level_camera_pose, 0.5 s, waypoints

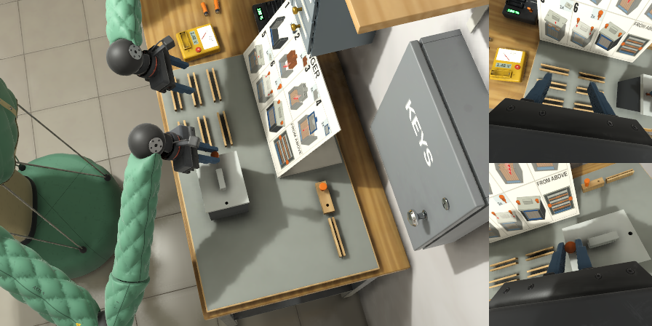R -125 1333 500, 69 71 10, 14 -1 -99, 20. L -201 1308 716, 61 78 15, 23 0 -97, 69. Camera 1499, -3 94 34, 100 3 0
R469833375569571510514499401020 L450827429561578515523500403069

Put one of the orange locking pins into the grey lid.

R469834375570571510514499401000
